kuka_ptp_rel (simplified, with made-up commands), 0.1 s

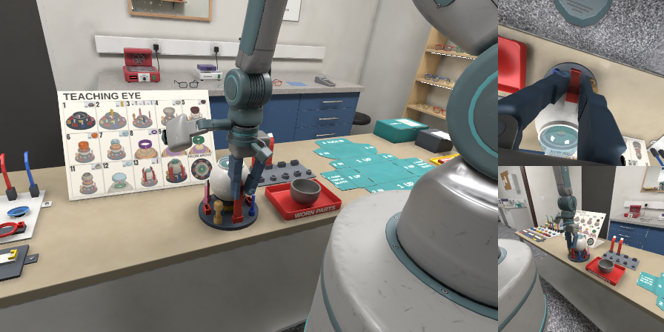R joints -13 42 125 5 13 8, 452 100 110, 1 2 -100, 0 100 2, 19. Torso joints 370. Base. Camera -77 342 481, 79 -40 -46, -41 -91 8

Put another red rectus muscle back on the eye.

GRIP(29.8)
